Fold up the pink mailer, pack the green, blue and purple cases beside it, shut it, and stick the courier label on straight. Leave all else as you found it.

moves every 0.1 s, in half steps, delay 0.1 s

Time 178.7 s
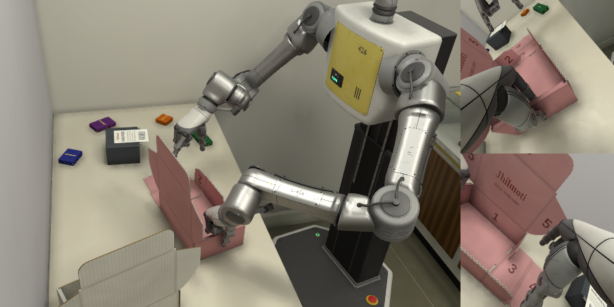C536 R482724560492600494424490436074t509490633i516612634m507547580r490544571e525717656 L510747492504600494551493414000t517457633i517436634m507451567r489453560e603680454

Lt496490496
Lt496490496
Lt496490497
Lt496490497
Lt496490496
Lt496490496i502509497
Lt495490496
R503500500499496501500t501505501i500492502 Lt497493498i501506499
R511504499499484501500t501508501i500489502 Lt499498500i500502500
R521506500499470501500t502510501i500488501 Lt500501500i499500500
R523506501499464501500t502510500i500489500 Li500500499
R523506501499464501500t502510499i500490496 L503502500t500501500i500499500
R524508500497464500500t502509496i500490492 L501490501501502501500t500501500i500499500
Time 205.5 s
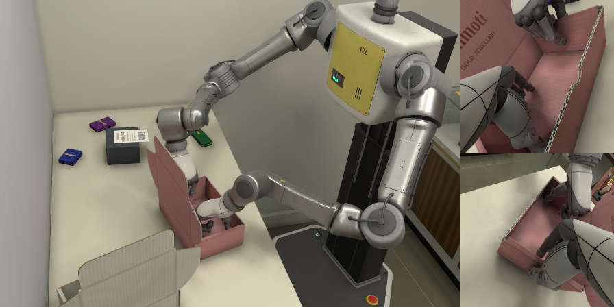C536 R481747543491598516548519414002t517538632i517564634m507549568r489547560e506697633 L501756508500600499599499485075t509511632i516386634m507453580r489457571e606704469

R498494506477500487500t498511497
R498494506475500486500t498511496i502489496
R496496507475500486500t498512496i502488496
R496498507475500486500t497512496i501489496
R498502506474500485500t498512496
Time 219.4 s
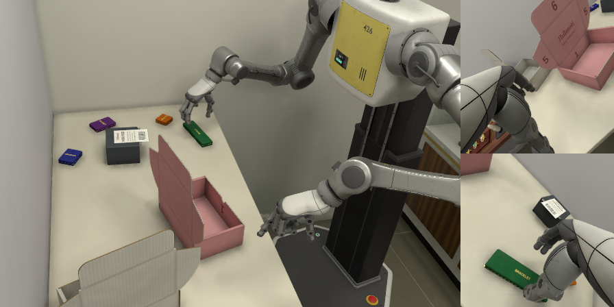C536 R486738637500600500414500449069t512509634i525594635m507594635r489544571e582713689 L547710464491600499599509507074t509510633i516387634m507453580r489457571e663653448

R503550505
R502556504
R501550501
R503540503
R503530503
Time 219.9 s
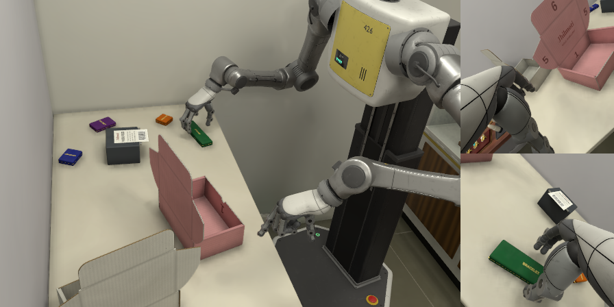C536 R487749638500600500414500449069t512509634i525594635m507594635r489544571e585714687 L547710464491600499599509507074t509510633i516387634m507453580r489457571e663653448

R501516501
hold
R501500501
hold
Rt500503500i500498500m500498500
Rt501506500i500495500m500495500
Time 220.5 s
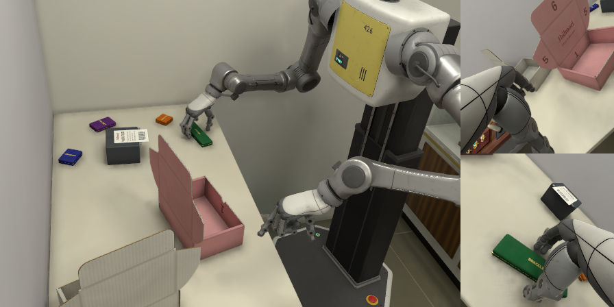C536 R487754638500600500414500449069t512509634i525594635m507594635r489544571e587714686 L547710464491600499599509507074t509510633i516387634m507453580r489457571e663653448

Ri500495500
Rt501505500i500495500m500495500
Rt501504500i500495500m500495500
Rt501504500i500495500m500495500
Rt501504500i500495500m500495500
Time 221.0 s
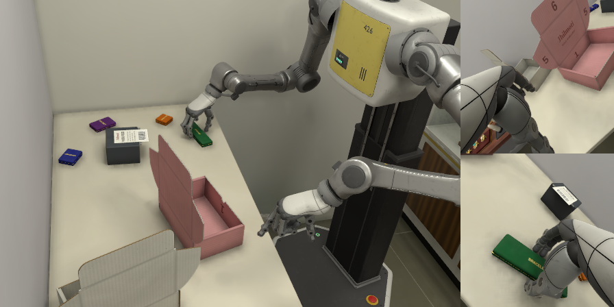C536 R487754638500600500414500449053t513517634i525586635m507586635r489544571e587714686 L547710464491600499599509507074t509510633i516387634m507453580r489457571e663653448

Ri500495500m500495500
Rt500503500i500495500m500495500
Rt500503500i500495500m500495500
Rt501503500i500495500m500495500
Ri500499500m500499500
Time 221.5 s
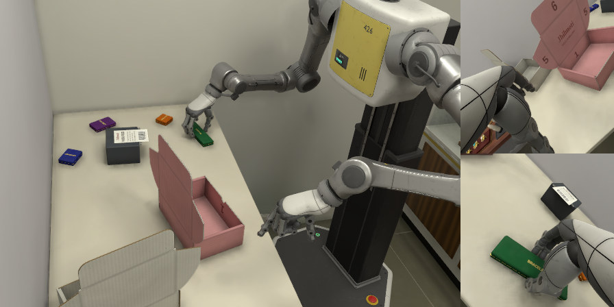C536 R487754638500600500414500449043t514520634i525579635m507579635r489544571e587714686 L547710464491600499599509507074t509510633i516387634m507453580r489457571e663653448

Rt501514498i500495499m500495498r500500498
Rt502524495i499491498m500491497r500500497
Rt502526494i499488497m500489496r500500497
Rt502526494i499486497m499487496r500500497
Rt502526494r500500497
Rt502526493m499487496r500500497
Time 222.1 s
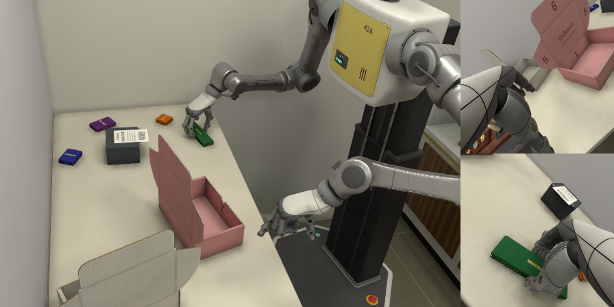C536 R487754638500600500414500449039t514522634i526578635m507578635r489544567e587714686 L547710464491600499599509507074t509510633i516387634m507453580r489457571e663653448

Rt502526493r500501497
Rt502526493r500501497
R500496503t502526493r500501497
R500478503t502526493r500501497
R500456500t502526493
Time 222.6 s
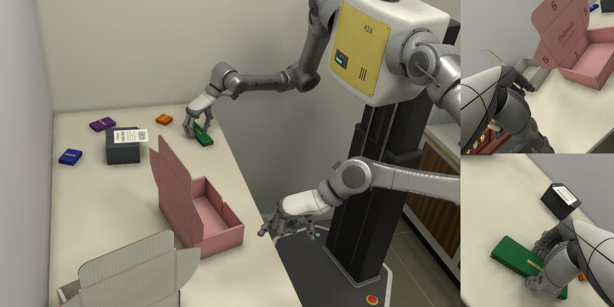C536 R487753638500600500414500449039t514522634i526578635m507578635r489545562e587714687 L547710464491600499599509507074t509510633i516387634m507453580r489457571e663653448

R500436494t502526493r500501499
R498426485t502526493r500501499e470502495
R492436458500502500500t502526493e456510472
R486452429t502526493
R480464408t502526493
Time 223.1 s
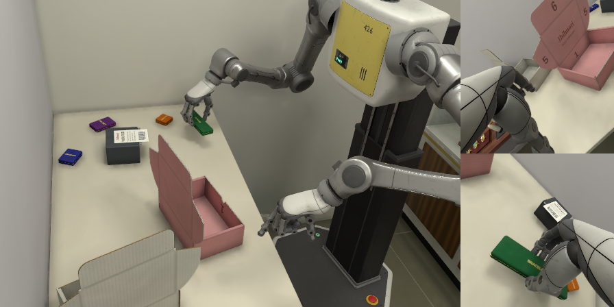C536 R486738633500600500414500449039t514522634i526578635m507578635r489546560e580715685 L547709464491600499599509507074t509510633i516387634m507453580r489457571e663653448

R480470399500502500500t502526493
R481470398t502526493
R483470402t502526493
R492474421t502526493
R507480450t502526493
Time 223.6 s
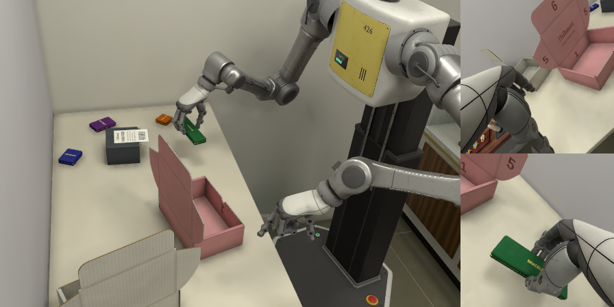C536 R480729604500600501413500450039t514522634i526578635m507578635r489546560e564718666 L547710464491600499599509507074t509510633i516387634m507453580r489457571e663653448

R532486494t502526493
R551492527t502526493i498486497
R554498521t502526493
R541500490500502500500t502526493
R522500445t502526493
